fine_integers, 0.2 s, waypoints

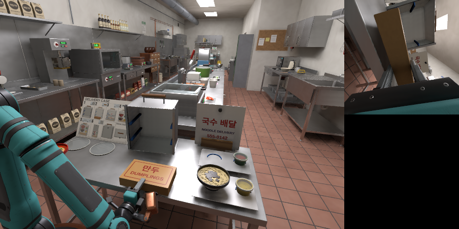R 195 -466 50, 98 -22 -1, 1 -1 100, 44. Base. Camera -412 -630 634, 93 5 -36, 6 -100 1
19490,-46558,4996,13212,10507,10426,4422,0,0,0

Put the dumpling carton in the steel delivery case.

22852,-46030,6405,13235,10802,10419,3419,-1,-2,-1
